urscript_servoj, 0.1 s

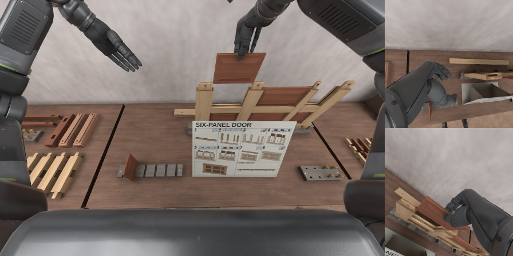R joints 104 40 -76 99 73 -90 53, 516 -158 458, 1 -3 -100, 100 7 1, 4, tips 15 36 125, 20 55 126, 4 55 125, -13 53 121, -27 51 109. L joints 87 45 -56 80 97 -97 72, 509 199 438, -35 -67 -65, -78 -18 61, 50, tips 15 -14 125, 21 -79 126, 4 -79 126, -12 -80 122, -27 -82 109. Torso joints 389. Base. Head 0 55. Camera 64 1 672, 57 0 -82, 0 -100 0
servoj([1.8215, 0.6970, -1.3309, 1.7281, 1.2720, -1.5697, 0.9196]) # right
rq_move(244) # right
set_thumb([0.015, 0.036, 0.125]) # right
set_index([0.020, 0.055, 0.126]) # right
set_middle([0.004, 0.055, 0.125]) # right
set_ring([-0.013, 0.053, 0.121]) # right
set_little([-0.027, 0.051, 0.109]) # right
servoj([1.5218, 0.7837, -0.9837, 1.3897, 1.6922, -1.6911, 1.2493]) # left
rq_move(122) # left
set_thumb([0.015, -0.014, 0.125]) # left
set_index([0.021, -0.079, 0.126]) # left
set_middle([0.004, -0.079, 0.126]) # left
set_ring([-0.012, -0.080, 0.122]) # left
set_little([-0.027, -0.082, 0.109]) # left
set_torso([0.389])
set_base([0.000, 0.000, 0.0000])
set_head([-0.0013, 0.9583])

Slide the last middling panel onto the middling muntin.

servoj([1.7906, 0.7108, -1.3393, 1.7590, 1.2482, -1.5500, 0.9374]) # right
rq_move(255) # right
set_thumb([0.016, 0.056, 0.118]) # right
set_index([0.020, 0.040, 0.119]) # right
set_middle([0.004, 0.054, 0.125]) # right
set_ring([-0.012, 0.050, 0.120]) # right
set_little([-0.028, 0.052, 0.109]) # right
set_middle([0.004, -0.079, 0.125]) # left
set_base([0.000, 0.000, 0.0001])
